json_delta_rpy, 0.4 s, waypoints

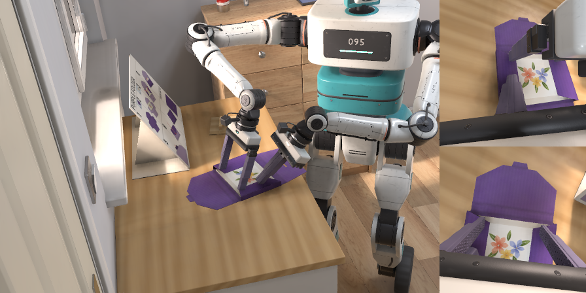R 471 -315 26, 26 -25 -93, -67 -75 1, 119. L 473 -218 31, 25 -61 -75, -63 -69 35, 0. Base. Camera 1782 285 1064, -76 -36 -54, -37 92 -10

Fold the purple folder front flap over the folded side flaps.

{"right": {"position": {"x": -2.6, "y": -0.1, "z": -11.5}, "rotation": {"roll": 1.3, "pitch": 0.2, "yaw": 0.0}}, "left": {"position": {"x": -35.5, "y": 28.3, "z": 17.7}, "rotation": {"roll": 6.3, "pitch": 6.5, "yaw": -3.8}}, "base": {"forward": 0.1, "left": 0.2, "turn_left": 0.0}}
